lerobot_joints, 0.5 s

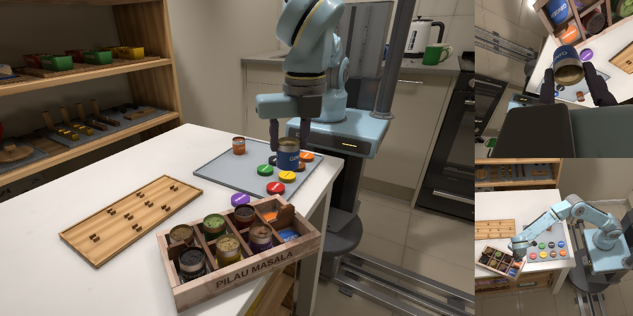R joints 2 45 27 73 -43 79 -35, 655 136 200, 0 0 -100, 64 -77 0, 40. Torso joints 459. Base. Camera 1078 299 400, -72 -52 -46, -56 82 -3
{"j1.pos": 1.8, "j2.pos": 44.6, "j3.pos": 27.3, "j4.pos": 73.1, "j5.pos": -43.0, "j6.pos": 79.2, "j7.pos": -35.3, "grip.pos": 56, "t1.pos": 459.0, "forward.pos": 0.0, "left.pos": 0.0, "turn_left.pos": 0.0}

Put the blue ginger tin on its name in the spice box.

{"j1.pos": -2.7, "j2.pos": 55.7, "j3.pos": 25.0, "j4.pos": 66.0, "j5.pos": -43.8, "j6.pos": 73.7, "j7.pos": -31.5, "grip.pos": 43, "t1.pos": 459.1, "forward.pos": 0.0, "left.pos": 0.0, "turn_left.pos": 0.0}
